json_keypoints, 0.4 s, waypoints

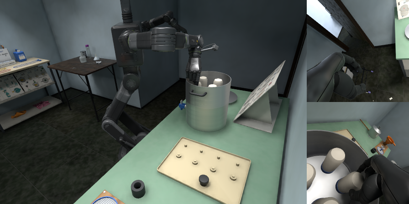R 354 -371 244, 0 -1 -100, -25 -97 1, 28, tips 15 17 124, 15 76 126, 7 45 63, -10 43 56, -22 42 50. L 385 331 339, 0 0 -100, -100 0 0, 26, tips 15 -26 124, 24 -67 125, 6 -67 125, -10 -41 66, -21 -39 60. Base. Camera 144 -1261 641, -3 88 -48, 100 -1 -8
{"right": {"points": [354.0, -370.4, 363.5, 359.9, -348.0, 243.4, 347.9, -394.3, 243.6], "thumb": [14.7, 17.5, 123.9], "index": [15.1, 75.8, 125.6], "middle": [6.6, 44.8, 62.5], "ring": [-10.2, 42.9, 55.8], "little": [-22.0, 41.7, 50.5]}, "left": {"points": [385.0, 331.5, 459.1, 362.0, 331.2, 339.2, 407.9, 331.3, 339.1], "thumb": [14.6, -26.3, 124.4], "index": [23.7, -67.2, 125.2], "middle": [6.5, -67.2, 125.3], "ring": [-9.6, -40.7, 65.8], "little": [-20.9, -38.9, 59.8]}, "base": [0.0, 0.0, 0.000]}

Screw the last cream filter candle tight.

{"right": {"points": [354.3, -369.0, 363.6, 360.4, -344.5, 243.4, 346.6, -395.2, 243.8], "thumb": [14.7, 13.6, 123.9], "index": [15.3, 79.4, 125.7], "middle": [6.6, 44.9, 62.4], "ring": [-10.6, 42.5, 55.6], "little": [-21.4, 41.3, 50.8]}, "left": {"points": [383.7, 330.7, 459.6, 361.1, 330.5, 339.5, 406.9, 330.9, 339.6], "thumb": [14.7, -26.1, 124.4], "index": [24.1, -68.0, 124.9], "middle": [6.5, -67.3, 125.3], "ring": [-9.7, -40.8, 64.8], "little": [-21.1, -39.3, 59.4]}, "base": [0.3, 0.3, 0.000]}
